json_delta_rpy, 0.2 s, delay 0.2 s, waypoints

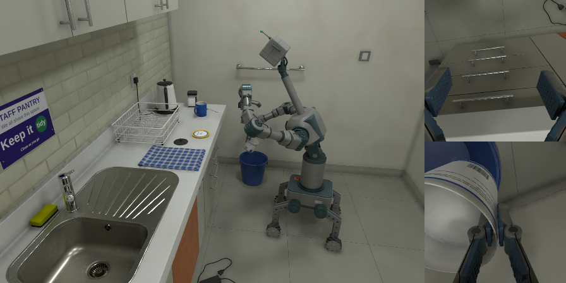R 616 -495 436, 32 -1 -95, 95 -2 32, 5. L 490 165 932, 0 0 -100, 0 100 0, 96. Base. Camera 41 2049 1753, 31 -84 -45, -94 -34 -1

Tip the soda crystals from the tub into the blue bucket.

{"right": {"position": {"x": 1.0, "y": 0.4, "z": -6.1}, "rotation": {"roll": 0.1, "pitch": -1.2, "yaw": -0.4}, "grip": 0.00}, "left": {"position": {"x": -0.4, "y": 1.0, "z": 0.0}, "rotation": {"roll": -0.2, "pitch": 0.1, "yaw": -0.1}}, "base": {"forward": 0.0, "left": -0.4, "turn_left": 0.0}}
